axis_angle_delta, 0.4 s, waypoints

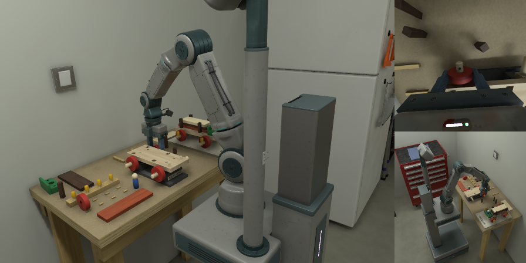R 500 -35 59, 0 0 -100, -100 0 0, 56. Base. Camera -415 743 575, 62 -71 -35, -76 -64 -5

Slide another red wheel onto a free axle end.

position: 0.0 0.3 0.0; rotation: 0.70 -0.72 -0.03 0.1; gripper: 4.6
